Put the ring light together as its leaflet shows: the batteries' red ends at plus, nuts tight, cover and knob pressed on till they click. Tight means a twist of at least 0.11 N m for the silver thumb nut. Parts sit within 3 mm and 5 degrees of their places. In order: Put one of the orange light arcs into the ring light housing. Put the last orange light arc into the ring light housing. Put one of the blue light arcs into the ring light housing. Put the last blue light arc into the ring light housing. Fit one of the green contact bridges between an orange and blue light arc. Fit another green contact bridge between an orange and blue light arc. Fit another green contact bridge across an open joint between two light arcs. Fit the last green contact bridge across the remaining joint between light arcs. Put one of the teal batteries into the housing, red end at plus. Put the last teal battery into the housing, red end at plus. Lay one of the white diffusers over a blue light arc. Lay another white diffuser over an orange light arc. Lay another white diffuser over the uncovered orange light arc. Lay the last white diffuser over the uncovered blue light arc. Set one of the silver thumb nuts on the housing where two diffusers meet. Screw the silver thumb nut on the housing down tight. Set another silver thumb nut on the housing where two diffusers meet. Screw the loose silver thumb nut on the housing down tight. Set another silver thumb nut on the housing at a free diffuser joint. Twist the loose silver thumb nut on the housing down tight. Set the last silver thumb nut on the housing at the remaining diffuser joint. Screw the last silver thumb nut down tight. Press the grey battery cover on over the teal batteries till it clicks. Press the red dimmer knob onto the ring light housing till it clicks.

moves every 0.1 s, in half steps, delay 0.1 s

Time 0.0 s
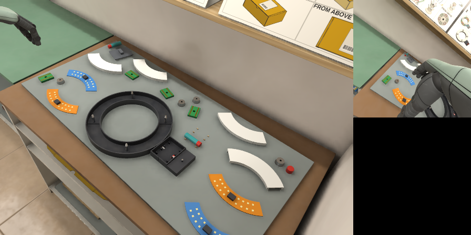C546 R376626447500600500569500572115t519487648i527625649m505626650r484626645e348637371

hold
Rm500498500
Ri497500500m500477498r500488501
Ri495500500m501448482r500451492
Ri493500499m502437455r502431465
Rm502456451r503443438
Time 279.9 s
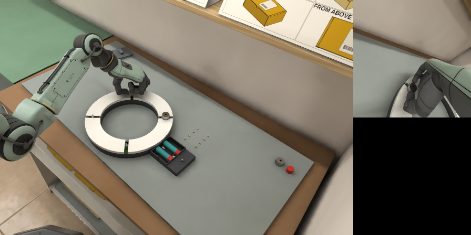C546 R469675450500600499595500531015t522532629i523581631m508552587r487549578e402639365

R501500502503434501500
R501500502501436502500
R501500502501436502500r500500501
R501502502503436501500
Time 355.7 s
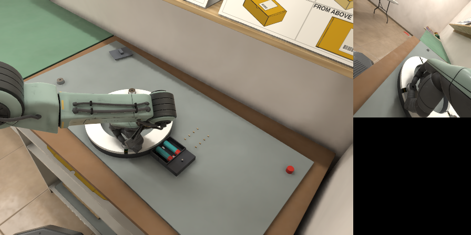C546 R470675389500600500429500570008t522536628i524575630m508553586r486548576e421586344

R501500497500552500500t501511496i501490496m500500496r500500497
R501500497500564500500t501512496i502488495m500500496r500501497
R499500498499566498500t502514495i503486494m500500496r500501497
R499500498499566498500t502515493i503485492m500500496r500501497
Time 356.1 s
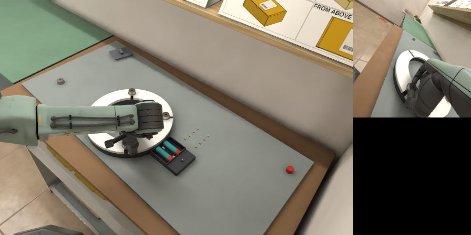C546 R470675389500600500466500594008t522536629i524575630m508553581r486549572e408591338

R499502498500568500500m500500496r500501497
R499502498500568500500i502485492m500501497r500501497
R499500498499568498500m500501498
R499500498499566498500r500501498
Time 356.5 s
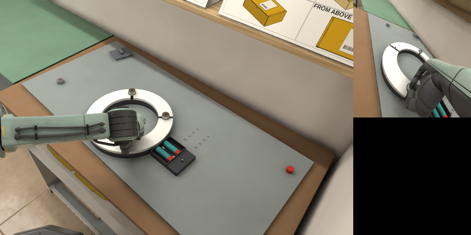C546 R471675388499600500518500598008t522536628i524574630m508554576r486550568e392594333

R499500498501560497500
R500500500499556498500
R500500500499552498500
R498502501499546498500
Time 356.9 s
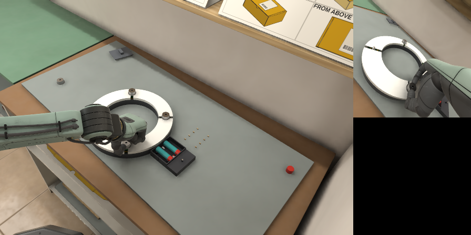C546 R471675388500600500558500581008t522536628i524574630m508554576r486551567e381594329

R498502501499544498500
R500502500500542500500
R498502501500538500500
R498500501498538501500
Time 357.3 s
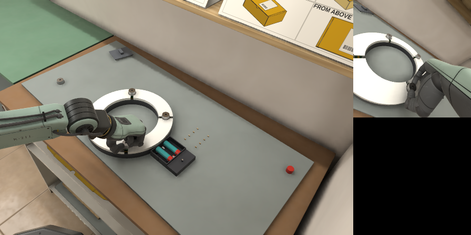C546 R470675387500600501581500559008t522536628i524574630m508554576r486551567e376594326

R498500501498538501500
R498502501497536499500
R498502501499536498500
R499502503500538500500
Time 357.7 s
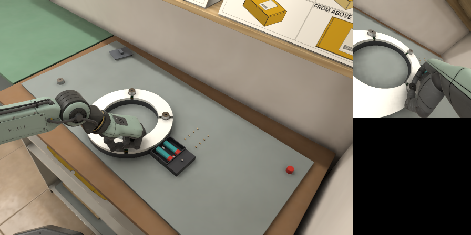C546 R470675387501600501594499533008t522536628i524574630m508554576r486551567e376594324

R501502502499540503500
R501500502498544501500
R499500503498546501500
R501500502498550501500
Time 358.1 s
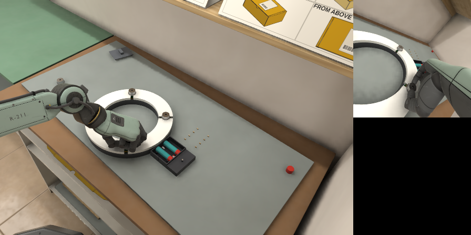C546 R470675387500600501600500501008t522536628i524574630m508554576r486551567e379594326

R501500502498558501500
R499500503498564501500
R501500502498566501500
R501500502499568503500
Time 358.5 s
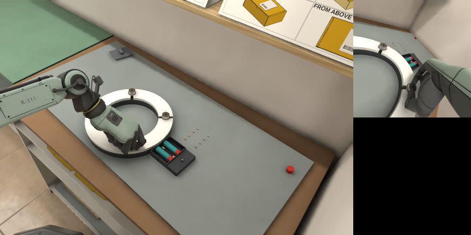C546 R469675387501600500589499455008t521536628i524574630m508554576r486551567e387594333

R501500502499568503500
R501500502499568503500
R500500500499568503500
R498500501499568503500
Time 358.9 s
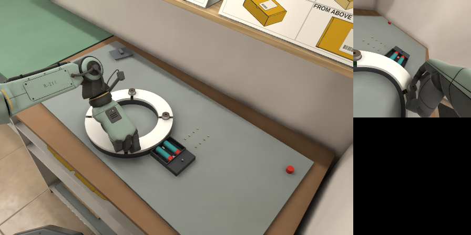C546 R469675387501600501555500417008t518536628i524574630m508554576r486551567e397592346

R501500502499568503500
R503500503499562503500t507515493i502486493
R503500503499546503500
R503500503499528503500
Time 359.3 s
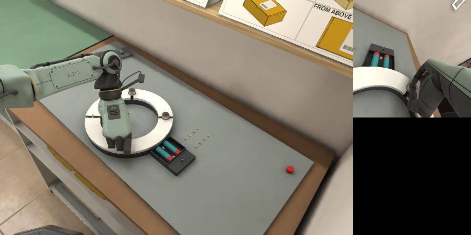C546 R468675387501600500515500401007t516537628i524574630m508554576r486551567e406588356

R503500501499514503500
Rt510515493i503487494
hold
hold
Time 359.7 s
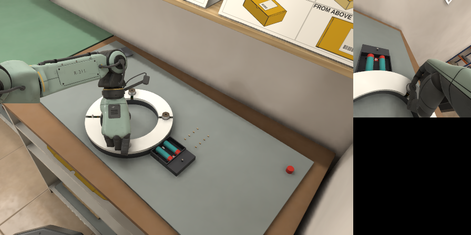C546 R468675387501600500509499400007t517537628i525574630m508554576r486551567e408587358

R502500499500500500500
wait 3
Rt507511496i500490496
Rt502503499i500497499
Rt500499500i501500500
Ri501501500
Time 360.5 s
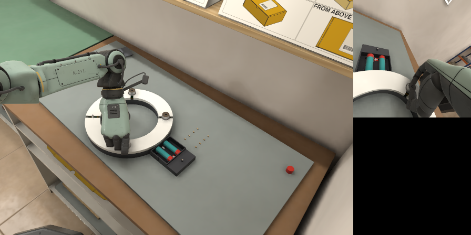C546 R468675387501600499510499400008t517537628i525574630m508554576r486551567e407588357

Rt501499500i500501500
Rt501499500i499501500
Rt501496501i499504500
Rt502495501i500505500
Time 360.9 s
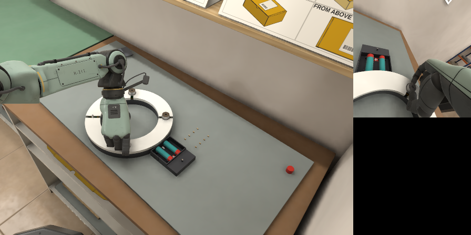C546 R468675387501600500509499400010t517535628i525575630m508554576r486551567e408587358

Rt501496500i500503500
Rt502500499i499502500m500499504r500499504
Rt503502499m500500507r500499506
Ri498501500m500500507r500499507
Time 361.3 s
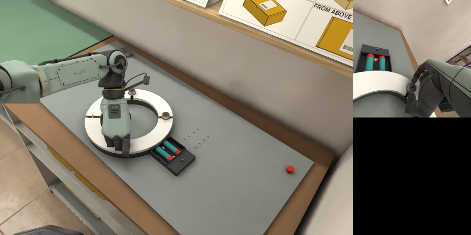C546 R468675387501600499509499400016t519531629i525580630m508553578r486550570e408587358

Rt502501500m499500507r500499507
Rm499499506r500499506
Rm500499505
R501498502t501497500i500502500
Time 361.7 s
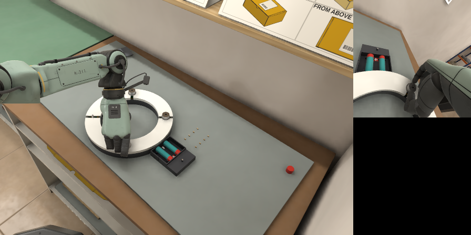C546 R468675387501600499509499400015t521532628i523581630m508552588r486549578e408587358

R503492501i500503500
R503484503
R495476508501496502500r500499501
R484476519501486502500
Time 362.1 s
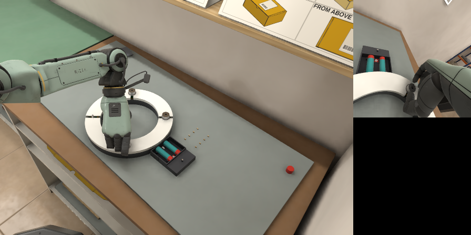C546 R468673388500600500509500400019t522530628i523583630m508552589r486549579e407588357

R467486536500474500500
R452496553500462500500
R443500564500454500500
R439502570500450500500
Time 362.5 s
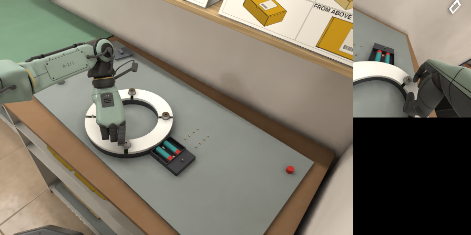C546 R460670398500600500533500405019t522529628i523583630m508552589r486548580e400589356

R438500573500448500500
R438500573503448501500
R437502571503448501500
R437502571501448502500
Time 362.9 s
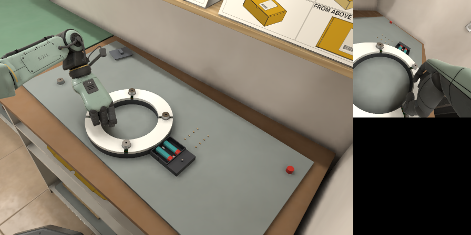C546 R446670414500600499567499426019t522529628i523583630m508552589r486548580e393590356

R438500573501448502500
R438500573503448501500
R438500573503448501500
R438500573503448501500
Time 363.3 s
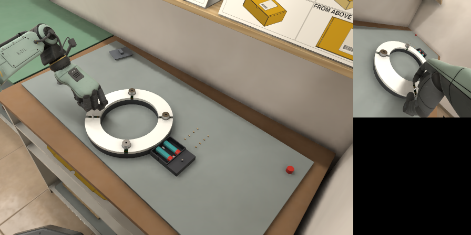C546 R432670430501600499591499458019t522529628i523583630m508552589r486548580e388590358

R438500573503448501500
R438500573503448501500
R438500573501448502500
R438500573501448502500
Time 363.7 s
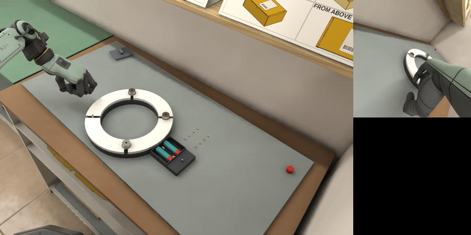C546 R418670446501600499600499497019t522529628i523583630m508552589r486548580e384589361

R436498574503448501500
R437500571503448501500
R441500570501450502500
R446502566501454502500
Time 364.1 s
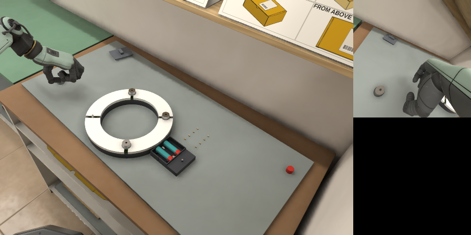C546 R403670462501600499593499537019t522529628i523583630m508552589r486548580e381588366

R458510552503464501500
R471520537503476501500
R484526521503486503500
R497526508501494502500
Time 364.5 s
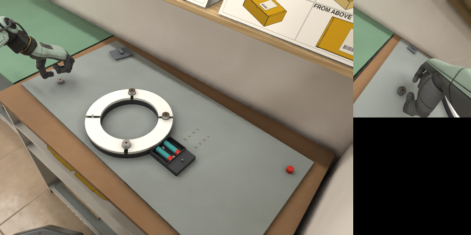C546 R395673472501600500581499558019t522529628i523583630m508552589r486548580e380585372

R503520501
R503510501
hold
hold
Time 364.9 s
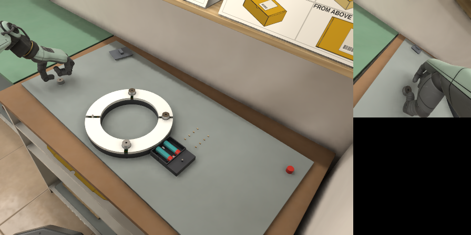C546 R394677473501600499580500560019t522529628i523583630m508552589r486548580e380584374

hold
R500508500
R500518500
R500526500
